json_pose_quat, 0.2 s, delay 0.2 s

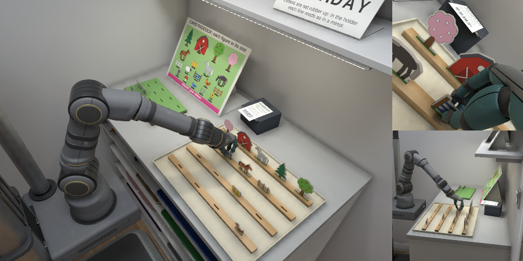R 517 -135 39, 9 0 -100, 100 -2 9, 3, tips 13 32 105, 18 48 105, 3 47 105. Base. Camera 37 -617 769, 43 59 -68, 80 -59 -1
{"arm": {"position": [0.517, -0.135, 0.039], "rotation": [0.032, 0.712, 0.701, 0.032], "gripper": 0.003, "thumb": [0.013, 0.032, 0.105], "index": [0.018, 0.048, 0.105], "middle": [0.003, 0.047, 0.105]}, "base": [0.000, 0.000, 0.000]}

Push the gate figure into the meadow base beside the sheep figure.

{"arm": {"gripper": 0.000, "thumb": [0.013, 0.037, 0.103], "index": [0.018, 0.042, 0.105], "middle": [0.003, 0.043, 0.105]}}
